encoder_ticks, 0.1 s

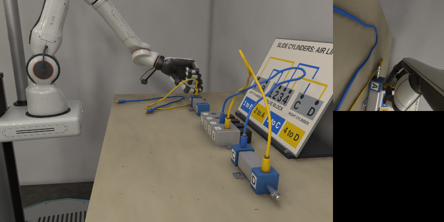R joints -6 12 129 -141 42 69, 668 -85 64, 37 -77 -52, 91 42 3, 0, tips 22 53 154, 28 81 157, 9 64 89, -15 62 79, -32 60 72. Torso joints 447. Base. Camera 244 -1207 332, 24 93 -28, 97 -25 0
1975,2187,3521,449,2522,2837,0,22,53,154,28,81,157,9,64,89,-15,62,79,-32,60,72,447,0,0,2048

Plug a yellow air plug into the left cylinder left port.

1976,2201,3524,433,2531,2849,0,29,73,142,30,60,144,9,65,88,-15,62,78,-31,60,72,447,0,0,2048
